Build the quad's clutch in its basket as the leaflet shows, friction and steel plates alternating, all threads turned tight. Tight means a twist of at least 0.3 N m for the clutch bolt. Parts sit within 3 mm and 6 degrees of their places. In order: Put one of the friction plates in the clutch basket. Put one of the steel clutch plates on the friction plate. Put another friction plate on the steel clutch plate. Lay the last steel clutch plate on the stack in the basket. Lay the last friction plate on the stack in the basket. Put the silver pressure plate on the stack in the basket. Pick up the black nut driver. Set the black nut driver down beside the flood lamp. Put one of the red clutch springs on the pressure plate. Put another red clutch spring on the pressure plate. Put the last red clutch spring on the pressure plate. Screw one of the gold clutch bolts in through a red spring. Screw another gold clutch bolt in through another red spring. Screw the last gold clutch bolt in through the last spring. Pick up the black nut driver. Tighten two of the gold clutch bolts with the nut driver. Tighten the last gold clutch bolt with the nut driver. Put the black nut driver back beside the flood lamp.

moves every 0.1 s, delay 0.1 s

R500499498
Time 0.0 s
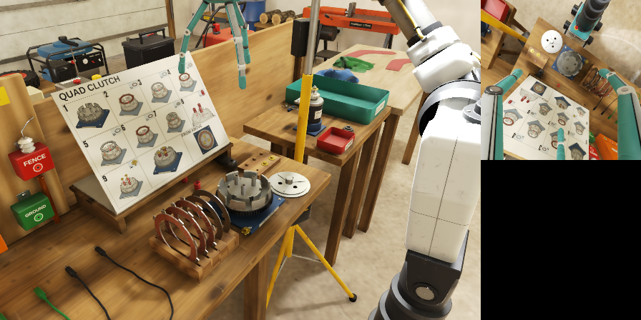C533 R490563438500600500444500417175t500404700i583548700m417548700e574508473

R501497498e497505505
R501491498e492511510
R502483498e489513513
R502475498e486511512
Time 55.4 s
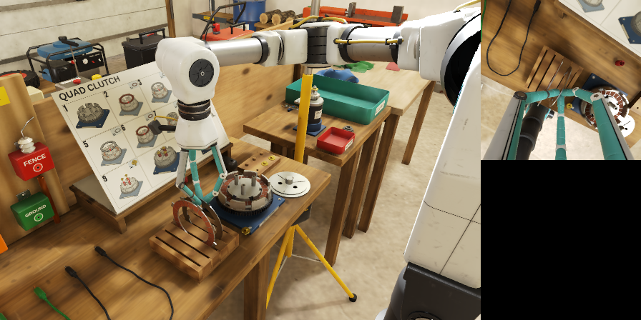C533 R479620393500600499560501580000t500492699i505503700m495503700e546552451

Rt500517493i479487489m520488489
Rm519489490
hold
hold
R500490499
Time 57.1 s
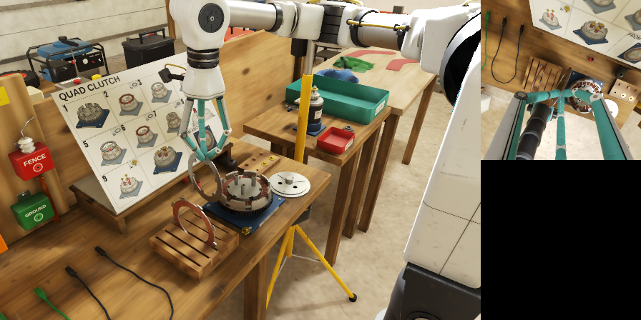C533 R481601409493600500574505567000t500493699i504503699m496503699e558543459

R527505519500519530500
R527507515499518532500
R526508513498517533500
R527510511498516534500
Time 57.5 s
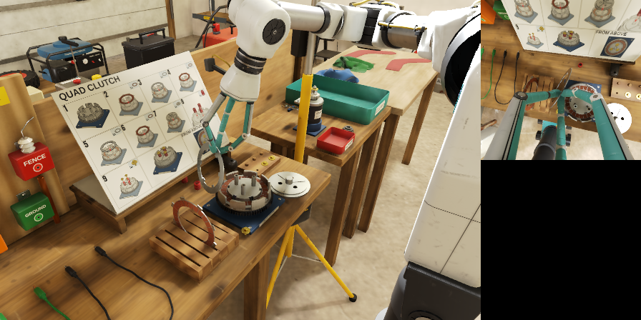C533 R487602417463593505581530551000t500493699i504503699m496503699e585546466

R526511509497514533500
R523510506496511528500
R519508504496508523500
R515507502496506518500
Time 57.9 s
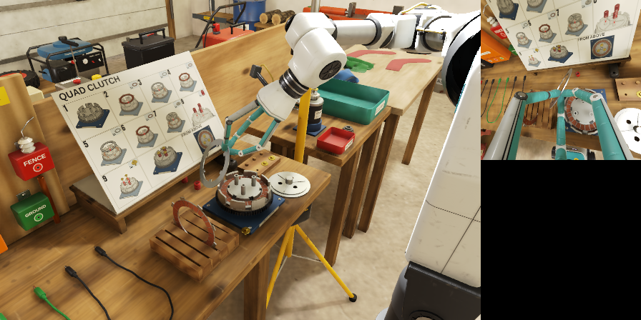C533 R493605422434574511572559536000t500493699i504503699m496503699e613547464

R513507502496506516500e546495487
R511506501497504513500e540502486
R509504501498503509500e532506487
Re520505491
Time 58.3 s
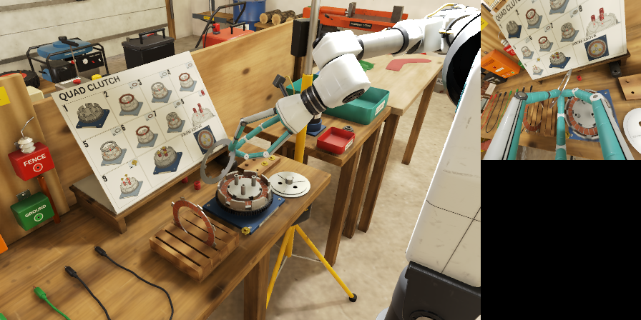C533 R497607423421560513561574528000t500493699i504503699m496503699e630548459

hold
hold
hold
hold
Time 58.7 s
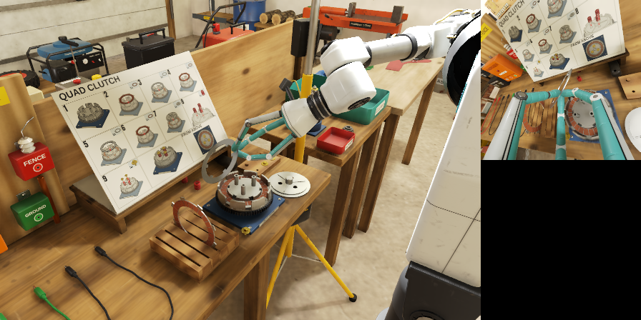C533 R498607424420558513560576527000t500493699i504503699m496503699e631549458

hold
hold
Re507503496
Re509507495
Re510511493
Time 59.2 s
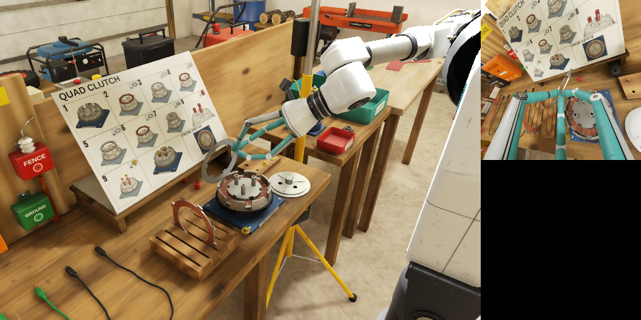C533 R498607424420558513559576527000t500493699i504503699m496503699e632551458

R500499498e510512493
Re511512493
Re510513492
Re511514491
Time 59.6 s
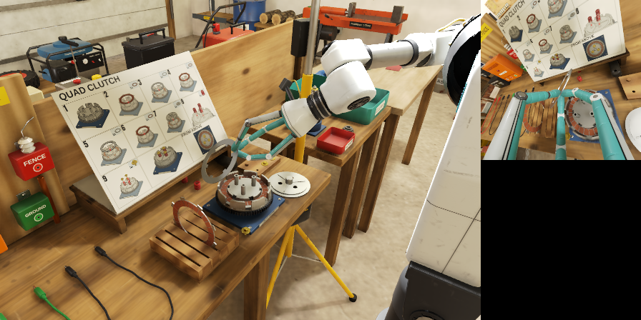C533 R498607423420558513559576527000t500493699i504503699m496503699e634556455

Re511516490
Re511519488
Re511521487
Re511525484
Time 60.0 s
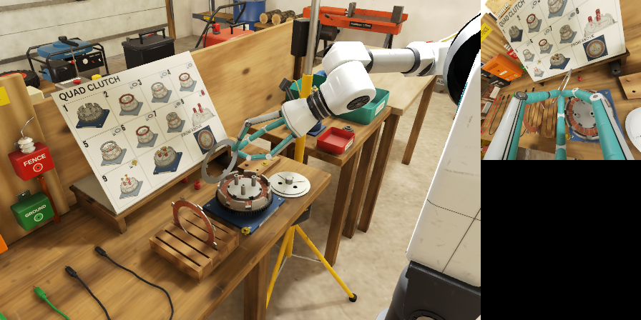C533 R498607423420558513559576527000t500493699i504503699m496503699e636561453

Re511528482
Re511531479
Re510535475
R500498498501500501500e509538471
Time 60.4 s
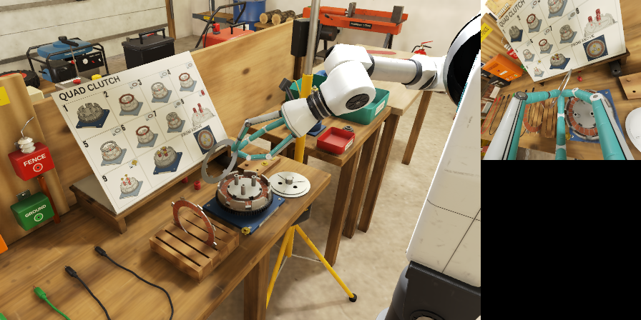C533 R498607423420558513559576527000t500493699i504503699m496503699e638572447

R500499498e507541468
Re505542465
Re502543462
Re499544459
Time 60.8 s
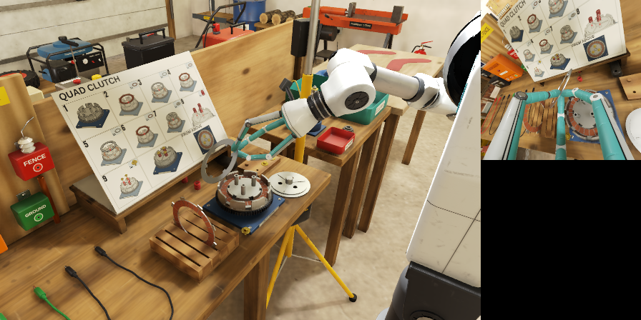C533 R498607424419558513559576528000t500493699i504503699m496503699e639589435

Re495544456
R500499498500501500500e492544454
R502501499499500501500e498535455
R505505500497500504500e515518460
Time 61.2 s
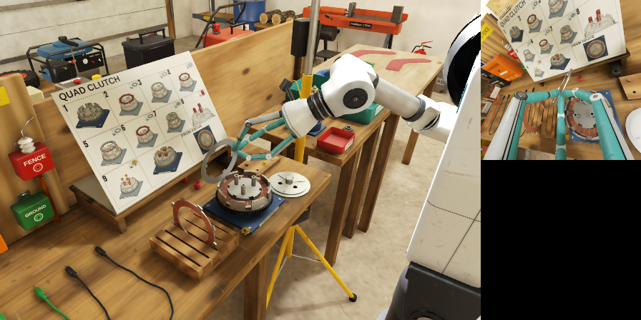C533 R498607424419558514559576527000t500493699i504503699m496503699e636603421

R510511502494498508500e535500464
R516515504491497513500
R520519506489497516500
R523520506488497518500
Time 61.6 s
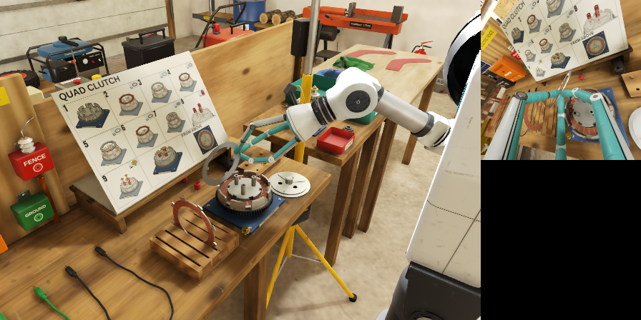C533 R500610424416553509554581524000t500493699i504503699m496503699e644603413

R525520506488497518500e552464479
R526521507488498518500e540478468
R527523508489500517500e523501447
R527523507489500516500e507522427
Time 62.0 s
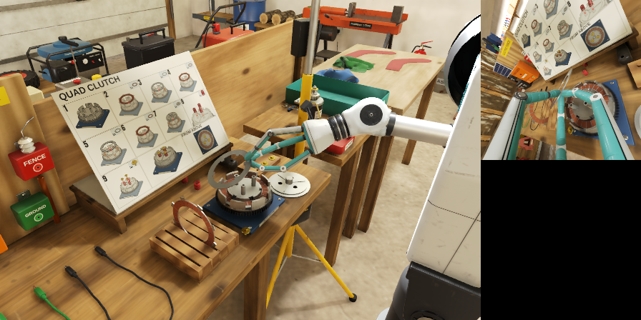C533 R507615424407537498537592515000t500493699i504503699m496503699e660594405

R525519503491500515500
R520513500493499513500
R513508499495499510500
R507504499
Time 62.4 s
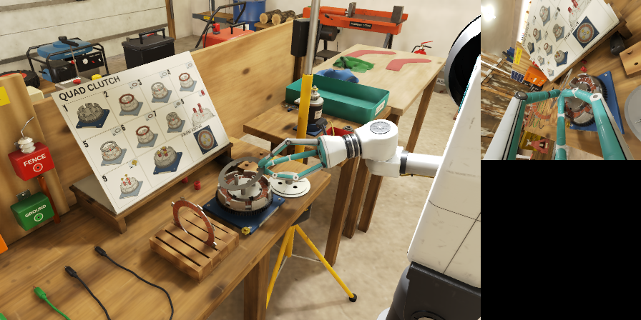C533 R515621426403522494522597504000t500493699i504503699m496503699e662600384

hold
hold
hold
hold
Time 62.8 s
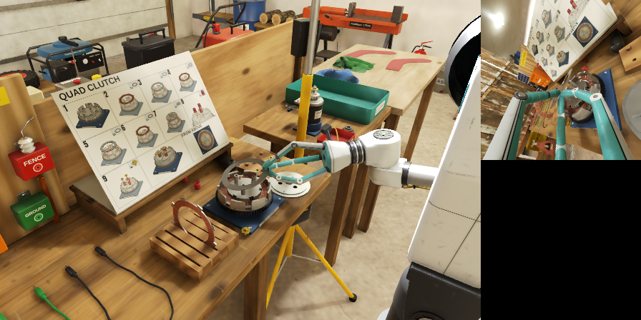C533 R517622426402517493517599501000t500493699i504503699m496503699e660603378

hold
hold
R498499499
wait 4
R499507499499502500500
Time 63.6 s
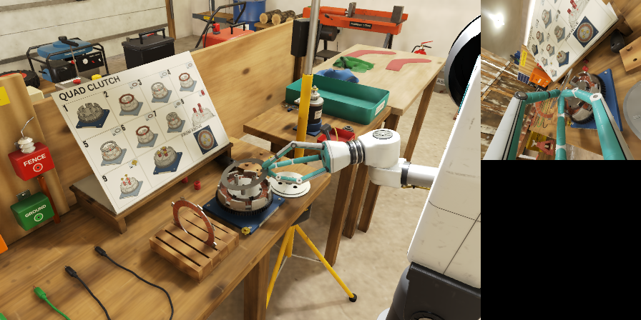C533 R516622426402517493517599501000t500493699i504503699m496503699e660603379

R499514499499504500500
R499519499499505500500
R499518499499504500500
R499516499
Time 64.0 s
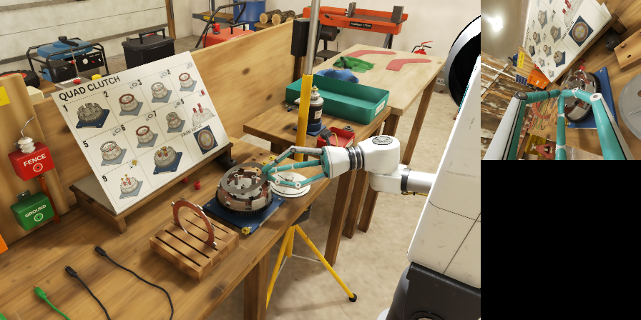C533 R516626426402517496517599500000t500493699i504503699m496503699e659604375

R499514499
R500510500
hold
hold
